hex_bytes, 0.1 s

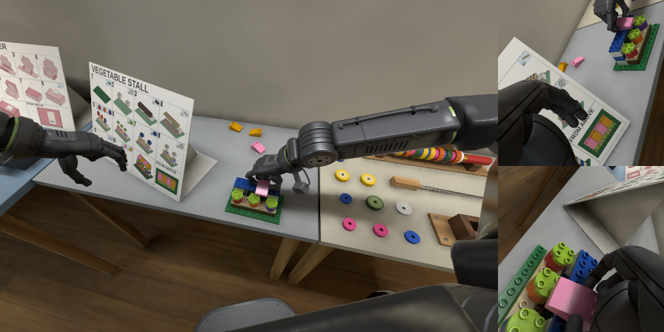R 42 441 296, 3 100 0, -93 3 37, 15, tips 14 22 90, 14 62 91, 5 38 53, -8 35 47, -18 35 43. L -298 319 247, 0 100 0, -77 0 -64, 54, tips 12 -6 104, 20 -73 105, 6 -73 105, -8 -34 55, -18 -33 50. Base. Head -10 50. Camera 521, 0 77 64, 100 0 0

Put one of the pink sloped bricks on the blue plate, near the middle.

7F58037EB800800800FFF80080080080080080080080080080080080080080080080080080080080080053F800800800800800800800800800800800800800800800800800800800800
